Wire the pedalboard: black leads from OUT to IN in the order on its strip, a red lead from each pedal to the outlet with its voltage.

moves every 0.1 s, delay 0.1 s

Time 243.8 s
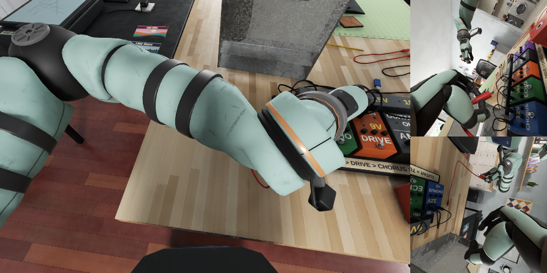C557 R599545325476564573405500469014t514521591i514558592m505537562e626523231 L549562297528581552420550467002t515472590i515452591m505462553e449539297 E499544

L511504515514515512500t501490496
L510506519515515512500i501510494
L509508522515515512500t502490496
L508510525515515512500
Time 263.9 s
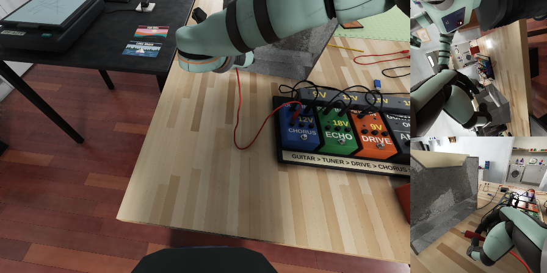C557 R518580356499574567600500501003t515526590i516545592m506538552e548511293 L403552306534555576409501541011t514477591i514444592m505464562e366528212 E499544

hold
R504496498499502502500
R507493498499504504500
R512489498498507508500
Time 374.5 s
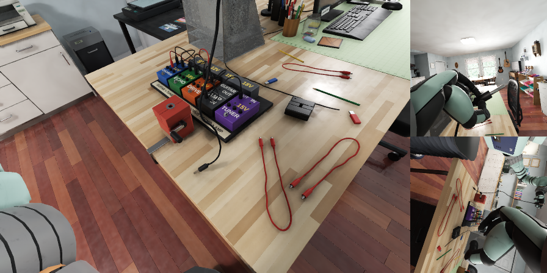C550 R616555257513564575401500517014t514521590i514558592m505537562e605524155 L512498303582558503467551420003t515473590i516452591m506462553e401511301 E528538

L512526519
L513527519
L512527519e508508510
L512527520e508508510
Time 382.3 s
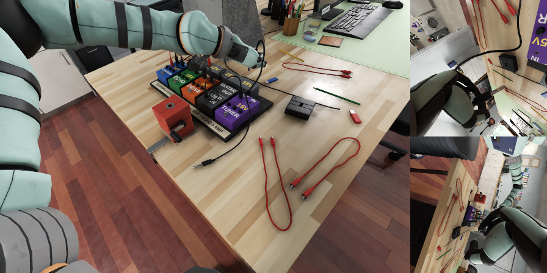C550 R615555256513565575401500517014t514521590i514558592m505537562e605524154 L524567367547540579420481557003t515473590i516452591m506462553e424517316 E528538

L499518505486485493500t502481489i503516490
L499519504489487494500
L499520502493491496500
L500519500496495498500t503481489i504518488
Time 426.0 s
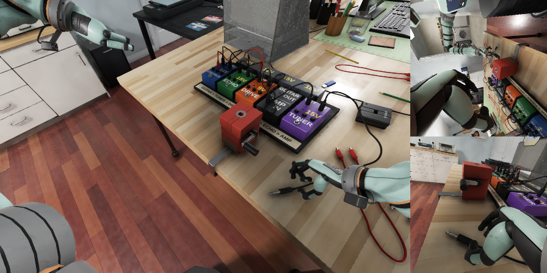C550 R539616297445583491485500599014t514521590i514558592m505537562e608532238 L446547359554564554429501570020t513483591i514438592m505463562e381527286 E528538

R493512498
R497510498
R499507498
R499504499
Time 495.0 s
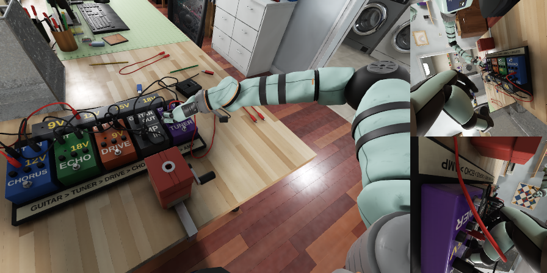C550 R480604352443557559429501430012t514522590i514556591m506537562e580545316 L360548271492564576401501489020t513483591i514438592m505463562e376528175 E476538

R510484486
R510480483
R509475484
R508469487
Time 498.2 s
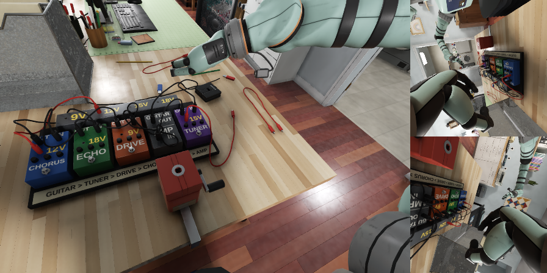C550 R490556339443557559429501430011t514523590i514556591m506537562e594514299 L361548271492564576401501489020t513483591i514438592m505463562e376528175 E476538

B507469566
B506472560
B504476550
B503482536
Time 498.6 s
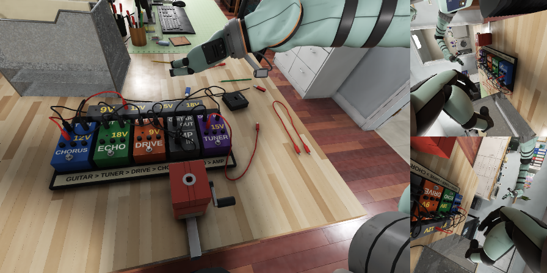C550 R489557339443557559429501430011t514523590i514556591m506537562e594514296 L360548271492564576401501489020t513483591i514438592m505463562e374528176 E476538

B502490520
hold
hold
hold
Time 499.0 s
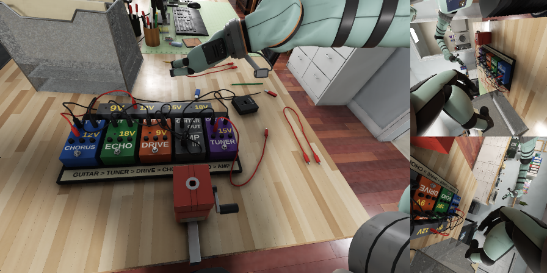C550 R489556339443557559429501430011t514523590i514556591m506537562e593514298 L360548271492564576401500489020t513483591i514438592m505463562e375528174 E476538

hold
hold
hold
hold
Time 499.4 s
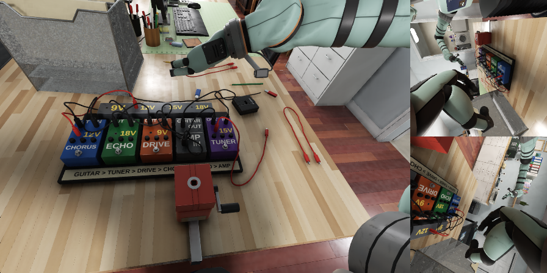C550 R489556339443557559429501430011t514523590i514556591m506537562e594514298 L360548271492564576401501489020t513483591i514438592m505463562e376528175 E476538

hold
R505499496500498500500
R512499492499496501500
R521500486499492501500
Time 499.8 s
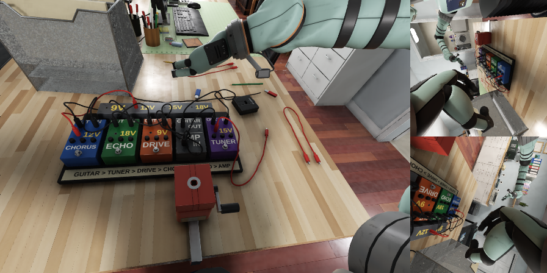C550 R492557337441557557431501428011t514523590i514556591m506537562e596515297 L360548271492564576401501489020t513483591i514438592m505463562e376528175 E476538

R530501481499488500500
R538502477499484499500
R544504475500481498500
R545506476502479497500
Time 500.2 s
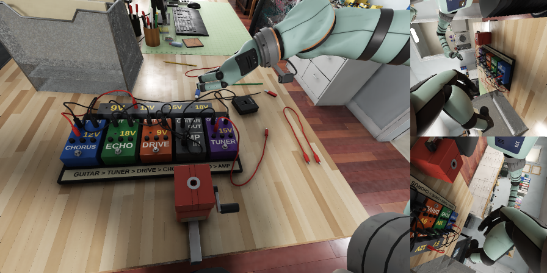C550 R504558329432558545445501416011t514523590i514556591m506537562e604520292 L360548271492564576401501489020t513483591i514438592m505463562e376528175 E476538

R543508479503478495500
R541510483506479493500
R539511486508479491500
R536512490510480488500
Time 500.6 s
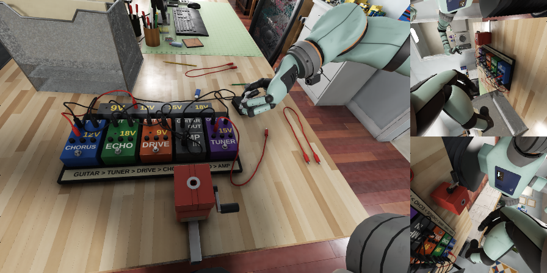C550 R524563319425562525479513403011t514523590i514556591m506537562e613526282 L360548271492564576401501489020t513483591i514438592m505463562e376528175 E476538

R533513493511481487500
R529513496512481486500
R526514499512482485500
R523514502512484484500
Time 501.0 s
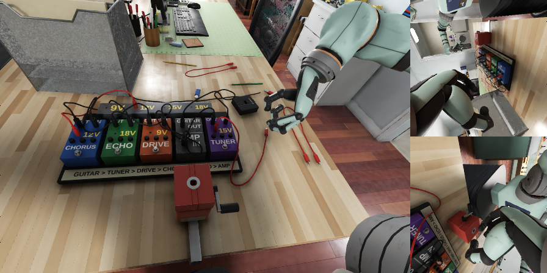C550 R536569317431571517506529405011t514523590i514556591m506537562e614527281 L360548271492564576401501489020t513483591i514438592m505463562e376528175 E476538

R521514504513485483500
R518514506513485483500
R516514507512486482500
R514514508512487482500
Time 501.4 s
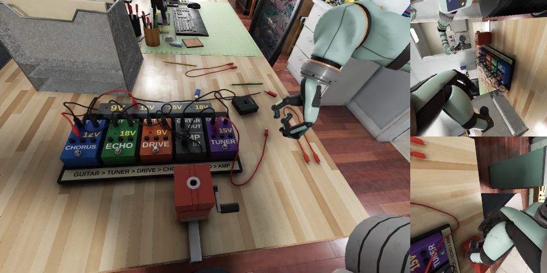C550 R545576319446583517536541416011t514523590i514556591m506537562e613526282 L360548271492564576401501489020t513483591i514438592m505463562e376528175 E476538

R513514509512487482500
R512515510512487481500
R510515511511488481500e486492515
R509515511511489481500e484491516
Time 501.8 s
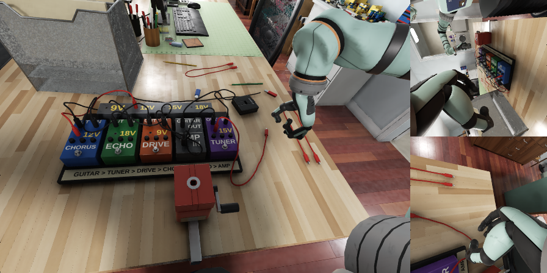C550 R551583324467591524563540433011t514523590i514556591m506537562e610524287 L360548271492564576401501489020t513483591i514438592m505463562e376528175 E476538

R509515512511489480500e482492518
R508515513511488480500
R507515514510489480500
R506516514510490479500
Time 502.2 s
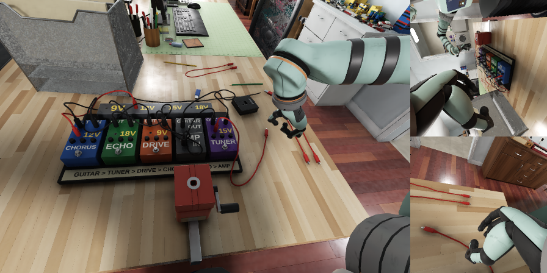C550 R556591330490593535583527452011t514523590i514556591m506537562e602521295 L360548271492564576401501489020t513483591i514438592m505463562e376528175 E476538

R505517514510490480500
R504518512508491483500
R504519509506493486500
R503519506504496490500
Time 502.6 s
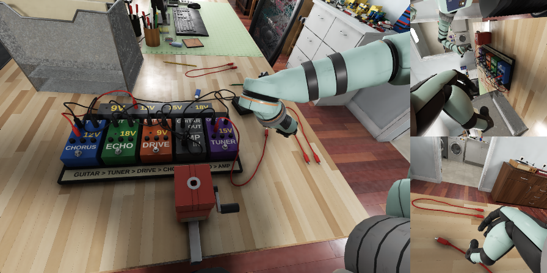C550 R559600337512587547595504468011t514523590i514556591m506537562e588522307 L360548271492564576401501489020t513483591i514438592m505463562e376528175 E476538

R502517504503497494500
R502513501
R502508499
R501503499
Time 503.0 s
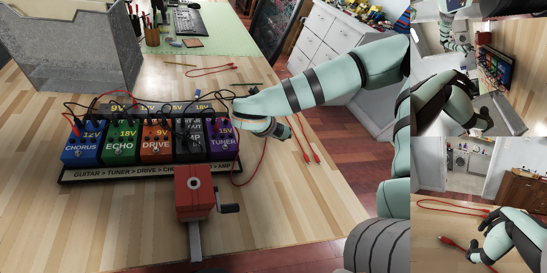C550 R559606338516585550595500470011t514523590i514556591m506537562e584524310 L360548271492564576401501489020t513483591i514438592m505463562e376528175 E476538

hold
hold
hold
R502501503
R504505507
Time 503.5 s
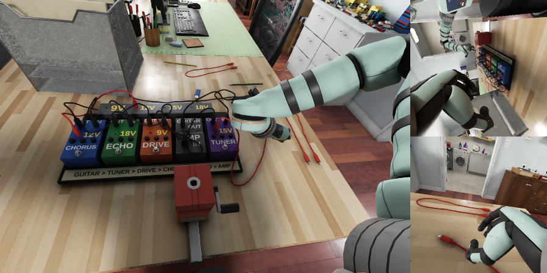C550 R559607339515585550595500470011t514523590i514556591m506537562e583525310 L360548271492564576401501489020t513483591i514438592m505463562e376528175 E476538

R505511512500499500500
R506515517500498500500
R507517520500498500500
R508517519500498500500
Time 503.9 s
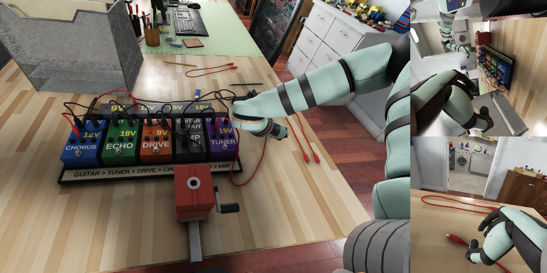C550 R561613345515585550596500472011t514523590i514556591m506537562e583528312 L360548271492564576401501489020t513483591i514438592m505463562e376528175 E476538

R506516515501498500500
R504515511501498501500
R503513506
R502511502
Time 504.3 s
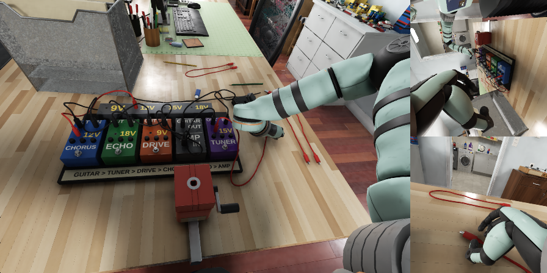C550 R563621352513585550597500474011t514523590i514556591m506537562e581533314 L360548271492564576401501489020t513483591i514438592m505463562e376528175 E476538

R501507501500500500500
R501504500
hold
Ri500501501
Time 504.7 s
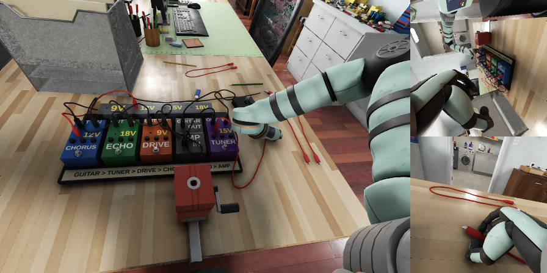C550 R563624352513585550597500474011t515523590i514556591m506537562e580536315 L360548271492564576401501489020t513483591i514438592m505463562e376528175 E476538

Rt499499501
Rt500504501i501496501
hold
Rt500504500i500495500
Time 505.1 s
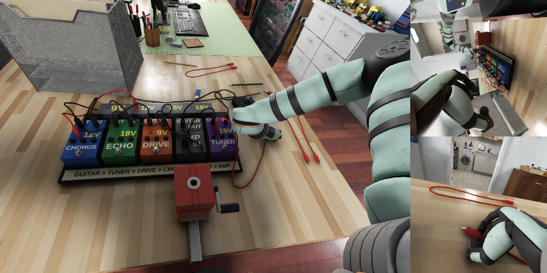C550 R563624352513585550597500474009t515524591i515555592m506537562e580536315 L360548271492564576401501489020t513483591i514438592m505463562e376528175 E476538

Ri500495500
Rt499502500i500495500
Rt499502500i500495500
Rt499498500i500499500
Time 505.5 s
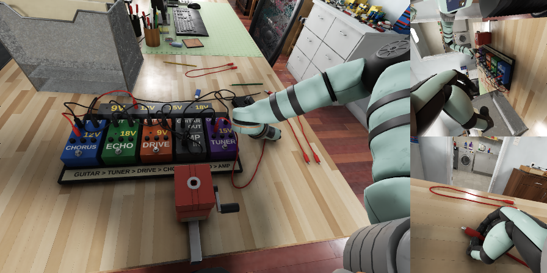C550 R563624352513585550597500474003t515527591i515549592m506537562e580536315 L360548271492564576401501489020t513483591i514438592m505463562e376528175 E476538

R501501500t500502498i501497498m500500499
Rt500507496i501494496m500500497
Rt500509495i501492495
R501498500t500508496m500500497
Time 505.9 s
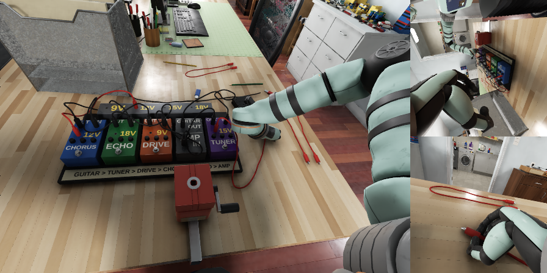C550 R563624352513585550597500474002t515528589i516548590m506537561e580536315 L360548271492564576401501489020t513483591i514438592m505463562e376528175 E476538

R501495499t501509497i502491497m500500497
R501489499t500507498i501493498
R501480499t500504499i500496499m500500497
R501469499t500503499
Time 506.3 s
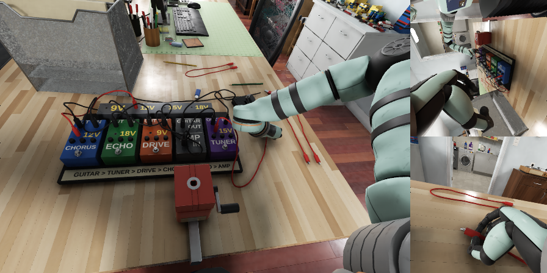C550 R563621352513585550597500474001t515528590i516547591m506537557e581534314 L360548271492564576401501489020t513483591i514438592m505463562e376528175 E476538

R501460499m500500498
R501455499i501496498m500500498
R501452500t501506498i501495497m500500498
R501452500t501507497i501494497m500500498
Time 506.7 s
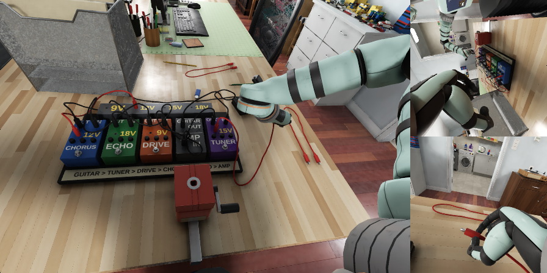C550 R563603352513585550597501475002t515527590i516547591m506537555e586525309 L360548271492564576401501489020t513483591i514438592m505463562e376528175 E476538

R501454499t501508496i501493496m500501498
R501462499t502508496i502492496
R501473500t502509496i502491495
R501484500
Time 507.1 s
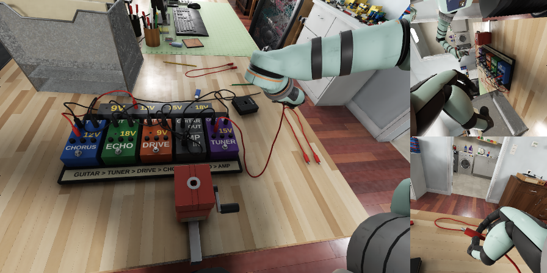C550 R563585352513585550597501474002t515528590i516547591m506538552e590517303 L360548271492564576401501489020t513483591i514438592m505463562e376528175 E476538

R501493500
Rt500506498i499494497
Rt500505499i499495498
hold
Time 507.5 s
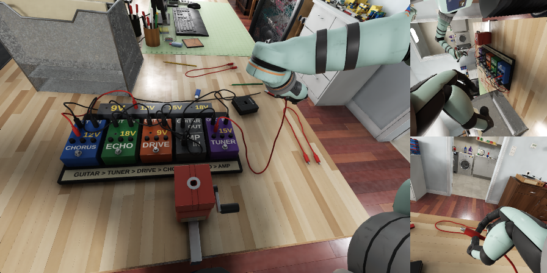C550 R563583352513585550597500474002t515528590i515547591m506538552e590515301 L360548271492564576401501489020t513483591i514438592m505463562e376528175 E476538

Rt501505498
R500498499
R498497499499501502500
R496496500497502505500
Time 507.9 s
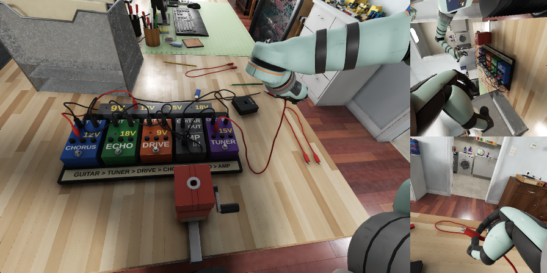C550 R563583352513586550597500474002t515528591i515547592m506538552e590515302 L360548271492564576401501489020t513483591i514438592m505463562e376528175 E476538

R493494501495504510500
R489492501492505514500
R485490502490507518500
R482489503488508521500
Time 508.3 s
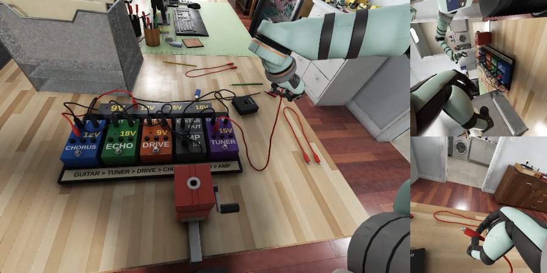C550 R557580353498592539592517465002t515528591i515547592m506538552e591515301 L360548271492564576401501489020t513483591i514438592m505463562e376528175 E476538

R481489503487509521500t501507497
R480489503487509521500t501508496i501493496
R479490503487509521500t501509496
R478490502486509521500t502510495i502491495e489503509
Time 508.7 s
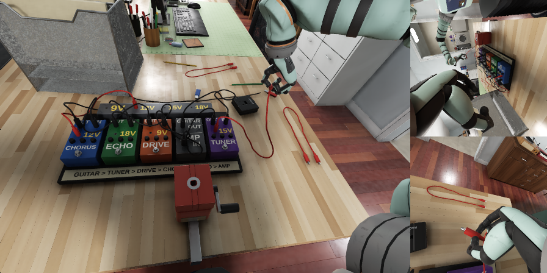C550 R548576354475594524580534450002t515528590i515547592m506538552e590516302 L360548271492564576401501489020t513483591i514438592m505463562e376528175 E476538

R477491502486510520500e488503509
R476491503485510519500t502511495i502490494
R474492503485510519500
R474494502485510519500
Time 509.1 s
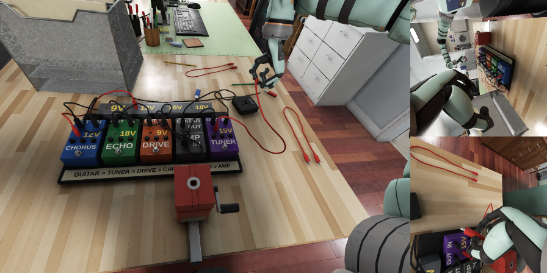C550 R535572355448585508556541428002t516528590i517547592m506538552e584519308 L360548271492564576401501489020t513483591i514438592m505463562e376528175 E476538

R473494502485511518500
R471495502484511517500
R468496502484512516500
R465497502484513515500
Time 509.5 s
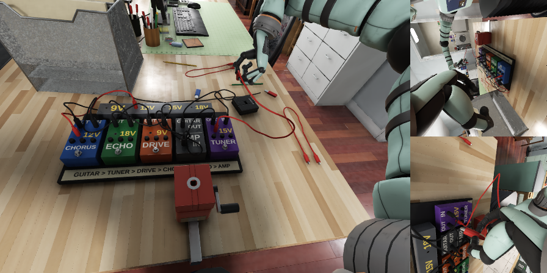C550 R523570356430572500535535413002t516528590i517547592m506538552e579523311 L360548271492564576401501489020t513483591i514438592m505463562e376528175 E476538

R462499502484514514500
R458501502484516513500
R453503502485518511500e484517509
R450505501486519509500
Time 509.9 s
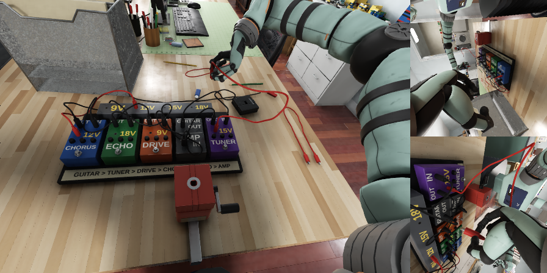C550 R501570358416555503505514401002t516528590i517547592m506538552e571533317 L360548271492564576401501489020t513483591i514438592m505463562e376528174 E476538

R449508501489520505500
R450510501492520502500
R457514500495517501500
R466518499497514500500
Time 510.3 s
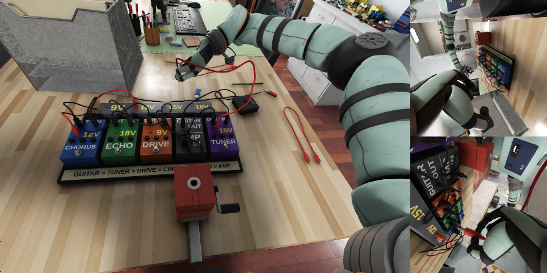C550 R482574360417552518480500402002t516528590i517547592m506538552e567537319 L361548271492564576401501489020t513483591i514438592m505463562e376528174 E476538

R478520499499510499500
R488519499500506499500
R495515499501503499500
R499510498t502507497i500492496
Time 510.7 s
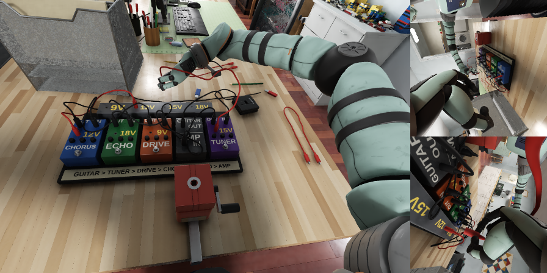C550 R473582360420554527467498406002t516528590i517547592m506538552e564541320 L361548271492564576401501489020t513483591i514438592m505463562e376528174 E476538

Rt501504498i499495497
hold
Rt501505498
Ri501496498
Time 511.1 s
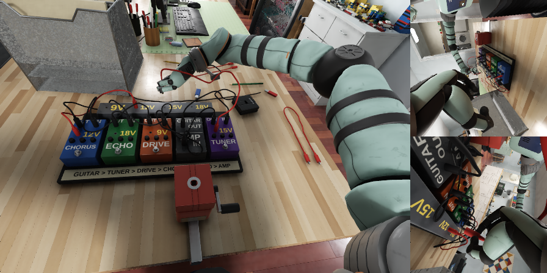C550 R472584360420554528467499406002t516527591i515547591m506538552e563542320 L361548271492564576401501489020t513483591i514438592m505463562e376528174 E476538

hold
hold
R502499499
hold
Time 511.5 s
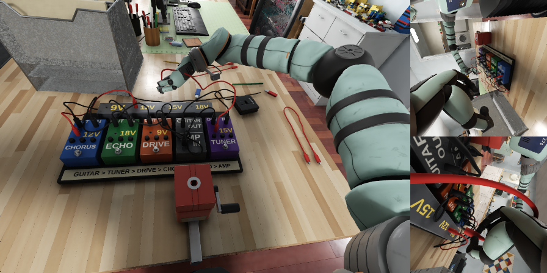C550 R472585360420554528467499406002t517528591i516547592m506538552e563542320 L361548271492564576401501489020t513483591i514438592m505463562e376528174 E476538

hold
hold
hold
hold
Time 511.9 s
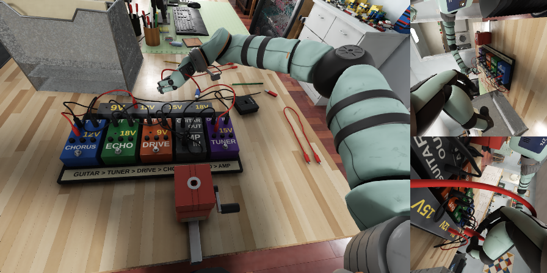C550 R472585360420554528467499406002t517528591i516547592m506538552e563542320 L361548271492564576401501489020t513483591i514438592m505463562e376528174 E476538

hold
hold
hold
hold
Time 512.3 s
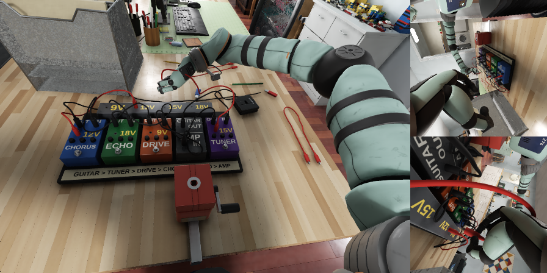C550 R472585360420554528467499406002t517528591i516547592m506538552e563542320 L361548271492564576401501489020t513483591i514438592m505463562e376528174 E476538

hold
hold
R502499498
R503506497
R504514495
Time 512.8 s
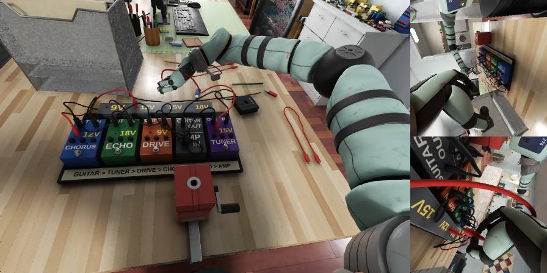C550 R473585360420554528467499406002t517528591i516547592m506538552e564542320 L361548271492564576401501489020t513483591i514438592m505463562e376528174 E476538

R504520494
R504521494501500499500
R503518496e498507500
R502513499500500500500e494506501
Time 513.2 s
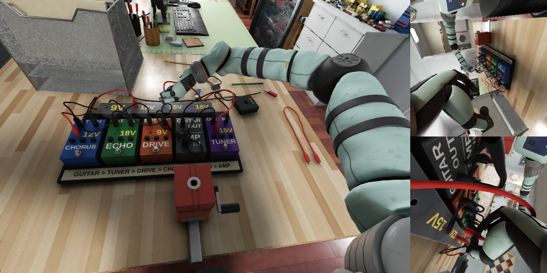C550 R474594358421554528467500406002t517528591i516547592m506538552e565547320 L361548271492564576401501489020t513483591i514438592m505463562e376528174 E476538

R499507503
R496502506
R495500508
R494498508
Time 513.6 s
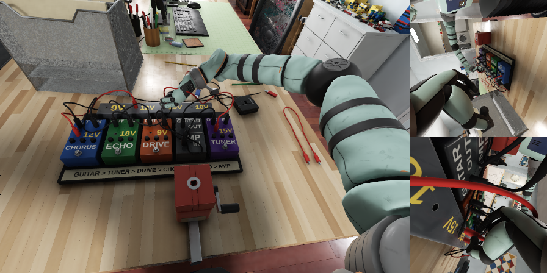C550 R473598360421554528467500406002t517528591i516547592m506538552e562549321 L360548271492564576401501489020t513483591i514438592m505463562e376528175 E476538

R494498509
R494498509
R495498508
R496498506
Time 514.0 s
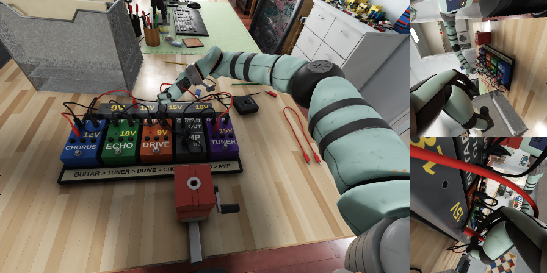C550 R470598364421554527467500406002t517528591i516547592m506538552e556550322 L361548271492564576401501489020t513483591i514438592m505463562e376528174 E476538

R498498503
hold
R504498496
R507498492
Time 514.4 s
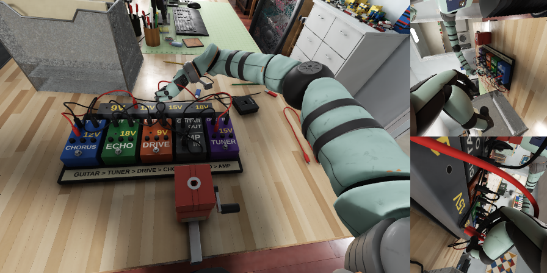C550 R468598366421554528467500406002t517528591i516547592m506538552e554551322 L361548271492564576401501489020t513483591i514438592m505463562e376528174 E476538

R508498490
R509498490
R508497491
R507497492t499505498
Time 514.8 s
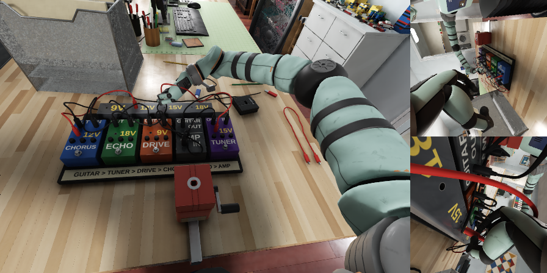C550 R471597362421554528467500406002t517528591i516547592m506538552e559550321 L360548271492564576401501489020t513483591i514438592m505463562e376528174 E476538

hold
hold
R501498499
hold
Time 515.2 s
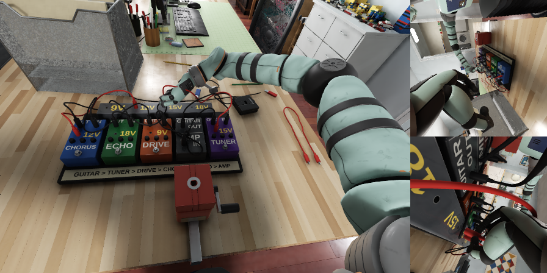C550 R472597361421554528467500406002t516528591i516547592m506538552e561549321 L360548271492564576401501489020t513483591i514438592m505463562e376528175 E476538

hold
R503498501
R504498504
R505499505
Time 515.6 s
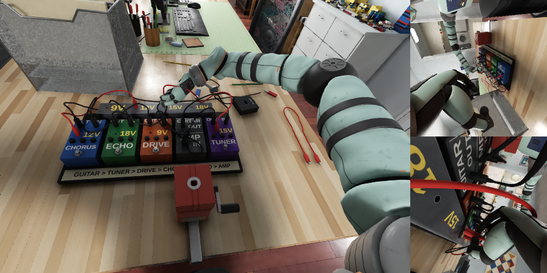C550 R473597362421554528467500406002t516528591i516547592m506538552e561549321 L360548271492564576401501489020t513483591i514438592m505463562e376528175 E476538

R505499504
hold
R501498499
R497499494
